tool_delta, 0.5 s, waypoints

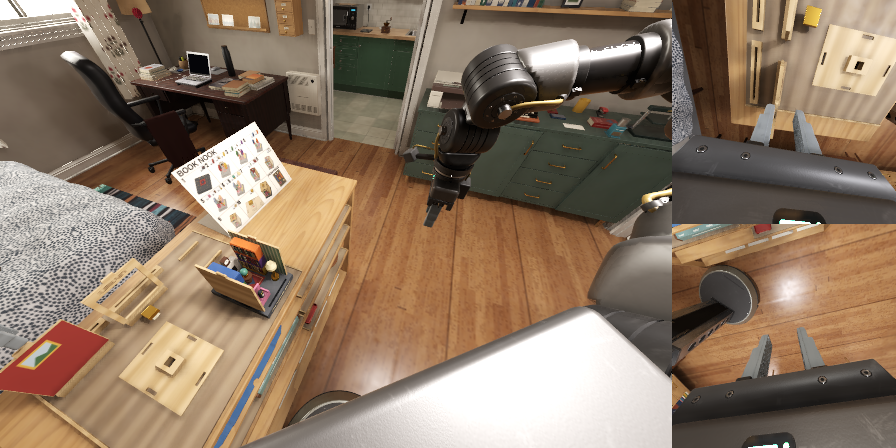R 226 397 386, 0 100 0, 38 0 93, 37. L -638 489 138, 1 100 1, 91 0 -42, 27. Base. Head -18 48. Camera 719, 0 74 67, 100 0 0

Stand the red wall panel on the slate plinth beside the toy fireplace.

R500501501500500500500 L485492506500499493500 B500500500
